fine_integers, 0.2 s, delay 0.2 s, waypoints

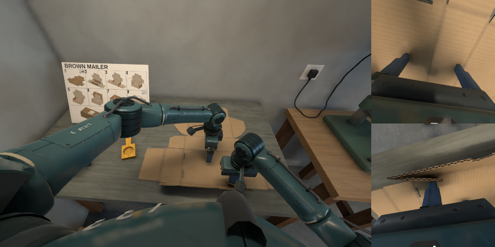R 393 -80 32, 0 0 -100, -20 98 0, 0. L 520 28 15, 0 0 -100, 98 19 0, 110. Base. Head 15 46. Camera 105 21 588, 67 18 -72, 26 -96 0
39294,-8031,3175,-3167,31243,55,0,51958,2803,1483,-20017,-24197,-22,10997,0,0,0,2658,8007

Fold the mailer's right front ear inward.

41004,-8658,3083,-3149,31198,189,0,51837,2843,390,-19982,-24202,-34,11000,1,-5,-2,2603,8000
